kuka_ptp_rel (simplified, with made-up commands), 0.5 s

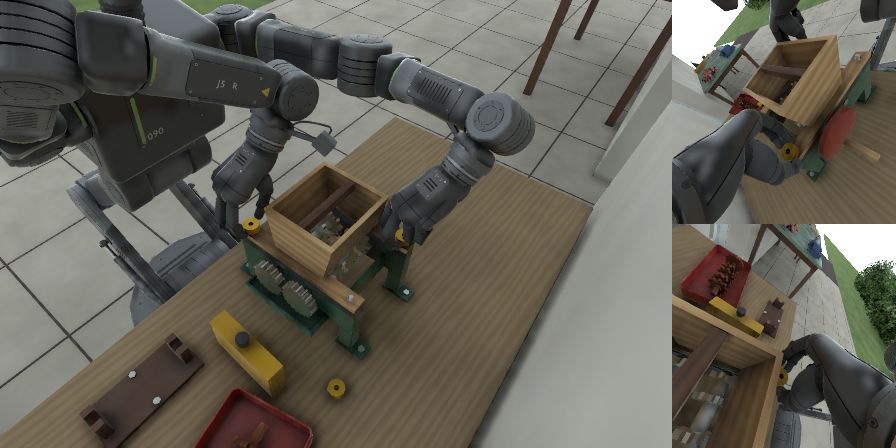R joints 143 3 -121 100 128 -99 172, 403 -72 938, 0 0 -100, -14 -99 0, 26, tips 8 27 122, 25 69 125, 7 67 124, -9 41 58, -22 40 52. L joints 106 8 -79 29 120 -101 -87, 615 70 938, 0 0 -100, 43 90 0, 29, tips 23 -25 124, 22 -71 125, 5 -67 125, -9 -41 58, -22 -40 53. Torso joints 176. Base. Camera 781 -344 1455, -39 53 -76, 78 62 3

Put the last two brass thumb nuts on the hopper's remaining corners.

R: PTP_REL {A1 5.45, A2 12.19, A3 0.22, A4 11.91, A5 -10.65, A6 0.71, A7 -15.21}
R: GRIP(38.2)
R: SET_thumb({thumb_x 2.9, thumb_y -0.3, thumb_z 1.3})
R: SET_index({index_x -0.9, index_y -0.6, index_z 1.1})
R: SET_middle({middle_x 0.0, middle_y 0.5, middle_z 1.0})
R: SET_ring({ring_x -0.2, ring_y -0.7, ring_z 5.6})
R: SET_little({little_x -0.7, little_y -0.9, little_z 6.7})
L: PTP_REL {A1 0.91, A2 10.40, A3 1.82, A4 11.58, A5 -1.13, A6 5.47, A7 13.99}
L: GRIP(38.0)
L: SET_thumb({thumb_x -3.2, thumb_y -1.3, thumb_z 0.1})
L: SET_index({index_x 0.9, index_y 1.2, index_z 0.0})
L: SET_middle({middle_x 0.2, middle_y -0.2, middle_z 0.9})
L: SET_ring({ring_x -0.6, ring_y -0.2, ring_z 4.5})
L: SET_little({little_x -0.4, little_y 0.1, little_z 2.5})
